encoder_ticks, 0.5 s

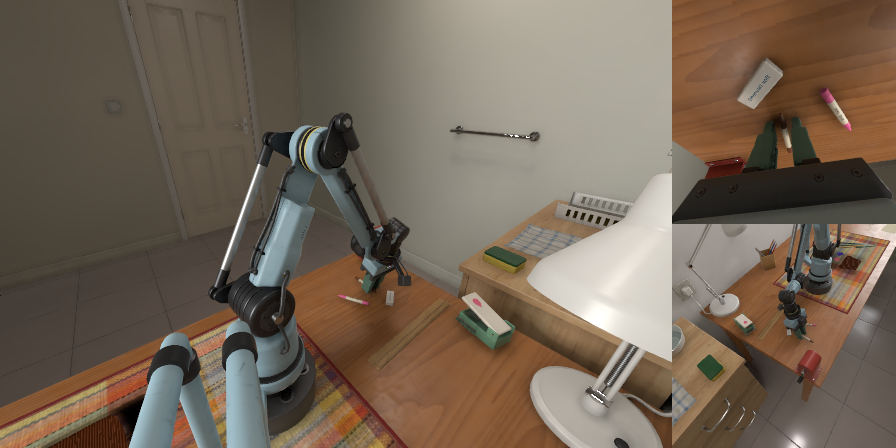R joints -28 29 148 19 88 -84, 286 229 16, -12 30 -95, -93 -37 0, 23. Camera 24 -351 502, 24 87 -42, 96 -26 0
1732,2378,3734,2263,3050,1089,23

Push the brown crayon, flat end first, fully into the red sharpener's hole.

1732,2378,3734,2264,3050,1089,0
